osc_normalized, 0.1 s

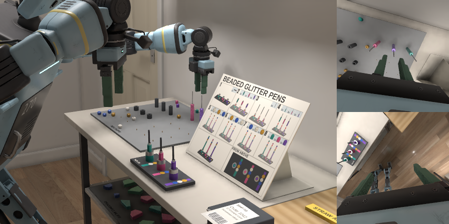R 424 -288 1134, 0 0 -100, 0 -100 0, 110. L 598 463 956, 0 0 -100, 58 -82 0, 32. Base. Camera 688 -1443 1454, -11 95 -30, 99 11 0

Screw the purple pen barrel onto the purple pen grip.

[0.000, 0.000, 0.000, 0.000, 0.000, 0.000, -1.00, 0.000, 0.000, 0.000, 0.000, 0.000, 0.000, 0.41, 0.000, 0.000, 0.000]
